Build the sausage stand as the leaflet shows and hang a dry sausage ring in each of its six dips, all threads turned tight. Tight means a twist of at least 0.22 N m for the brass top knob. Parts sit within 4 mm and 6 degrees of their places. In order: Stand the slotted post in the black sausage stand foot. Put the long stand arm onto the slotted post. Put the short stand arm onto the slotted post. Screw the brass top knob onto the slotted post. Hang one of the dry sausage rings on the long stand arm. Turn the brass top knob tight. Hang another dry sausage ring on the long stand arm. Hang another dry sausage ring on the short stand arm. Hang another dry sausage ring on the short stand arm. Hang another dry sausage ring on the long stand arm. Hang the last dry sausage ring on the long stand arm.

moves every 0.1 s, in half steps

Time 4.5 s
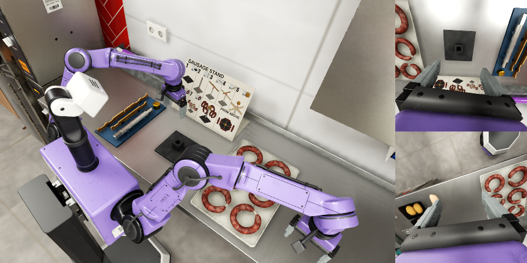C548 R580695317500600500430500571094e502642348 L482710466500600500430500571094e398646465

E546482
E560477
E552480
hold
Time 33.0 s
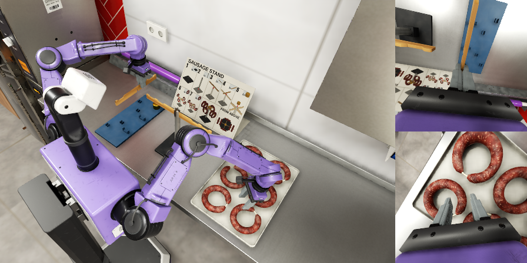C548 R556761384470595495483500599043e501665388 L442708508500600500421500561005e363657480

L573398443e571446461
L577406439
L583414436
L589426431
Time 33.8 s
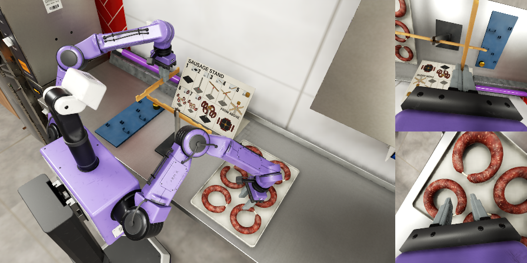C548 R556761384470595495483500599043e500665387 L473683484499600500421500561005e394644464

L593552427499500499500
L579576438
L554586458
L531580477
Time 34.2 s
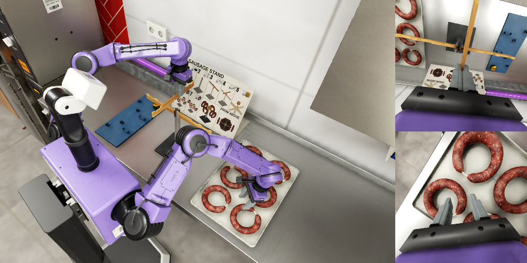C548 R556761384470595495483500599043e500665388 L488694472499600499421500561005e406647461

L512552492
hold
L499506501
hold
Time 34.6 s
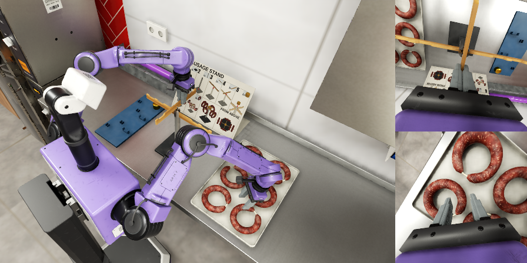C548 R556761384470595495483500599043e501665387 L490701471500600499421501561005e406647462

hold
L500506500
L500510500500502500500
L500514500
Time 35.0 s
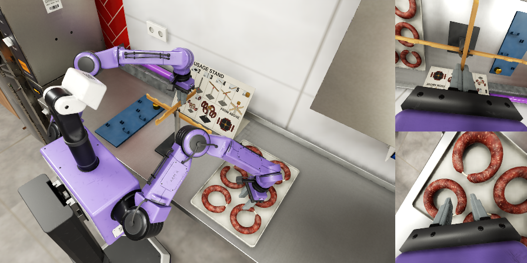C548 R556761384470595495483500599043e501665387 L490702471500600499421500562005e406648462

L500516500
L500518500
L499520499e498506510
L499520499
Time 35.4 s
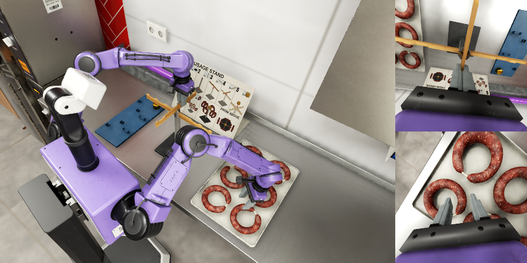C548 R556761384470595495483500599043e501665387 L490705471500600499421500562005e406648463

L500520500
L500526500
L500532500
L499530499
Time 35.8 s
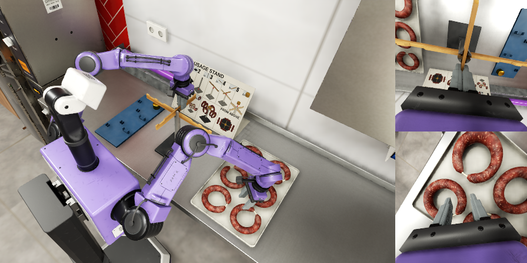C548 R556761384470595495483500599043e501665387 L490709471500600499422500562005e406649464

L500522500
L499512501
hold
hold
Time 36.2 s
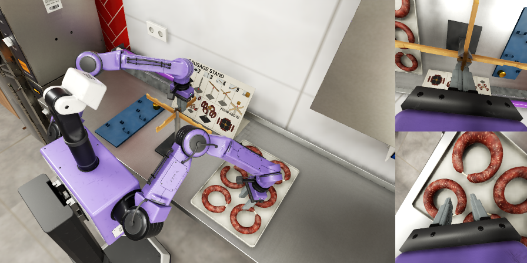C548 R556761384470595495483500599043e501665387 L490712471500600499422501562005e406650465

hold
L500500500500500500517
hold
hold
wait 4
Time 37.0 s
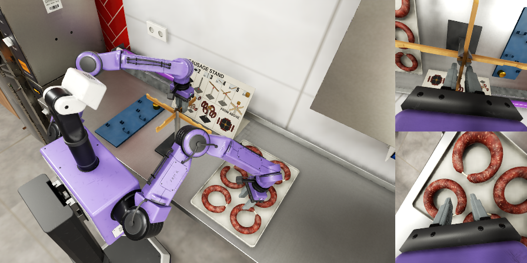C548 R556761384470595495483500599043e501665387 L490712471500600499422501562022e406650465

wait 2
L499498499
L499494499
L500486500
L500476500
L500458500
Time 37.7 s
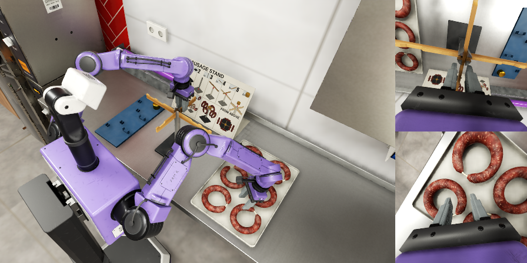C548 R556761384470595495483500599043e501665387 L490710471500600499422501562022e406649464

L496446504501498501540
L483448529500490500540e486492502
L465464560500480500539e471496516
L450498587500474500500e459504533
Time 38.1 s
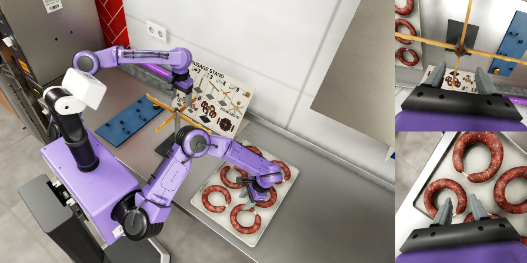C548 R556761383470595495483500599043e501665387 L487702475500600499418500558068e404648464

L443528600500472500500
L441552601500472500500
L443560597501472501500
L444566593501472501500e465520538
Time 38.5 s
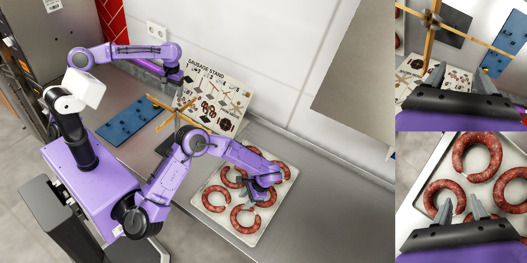C548 R556761384470595495483500599043e501665387 L477709493500600499410501543068e396650470

L446570589501472501500e468526538
L447574590500470500500e470528539
L447576590500470500500e476528536
L449578589500470500500e479532536
